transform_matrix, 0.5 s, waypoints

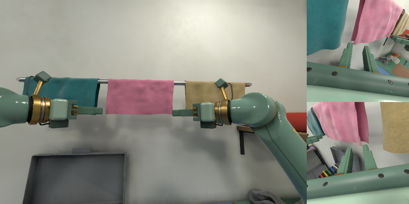R 737 -136 386, 71 70 -1, 70 -71 0, 23. L 737 133 393, 70 -71 0, -71 -70 0, 24. Base. Head -6 -6. Camera 315 -9 381, 99 -10 10, -10 -99 0
right matrix: 0.012 0.703 0.711 0.737 0.007 -0.711 0.703 -0.136 1.000 -0.004 -0.013 0.386; gripper: 0.023
left matrix: 0.002 -0.712 0.702 0.737 0.001 -0.702 -0.712 0.133 1.000 0.002 -0.001 0.393; gripper: 0.024
base: 0.000 0.000 0.000
head: -0.100 -0.100

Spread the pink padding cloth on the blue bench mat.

right matrix: 0.012 0.703 0.711 0.748 0.007 -0.711 0.703 -0.133 1.000 -0.004 -0.013 0.393
left matrix: 0.005 -0.709 0.705 0.757 0.006 -0.705 -0.709 0.119 1.000 0.008 0.001 0.391
head: -0.100 -0.099
